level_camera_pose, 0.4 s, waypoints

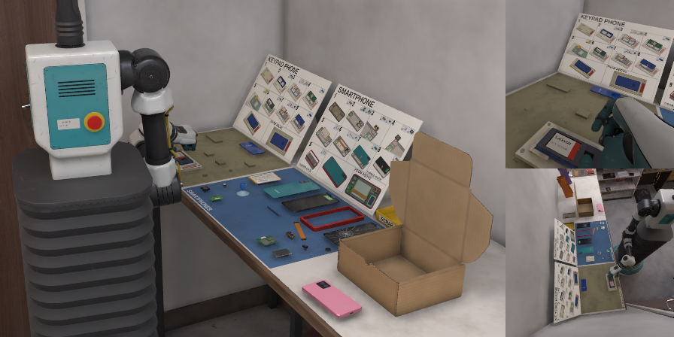R -223 896 2358, -8 85 51, 81 -24 53, 21, tips 17 22 107, 17 72 108, 6 44 74, -10 40 66, -21 39 60. Base. Camera 956, 0 38 93, 100 -1 0
R444724840492585551581476553021t500500500i500500500m500500500r500500500l500500500 B500500500

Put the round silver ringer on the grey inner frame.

Rr500500499 B496503492
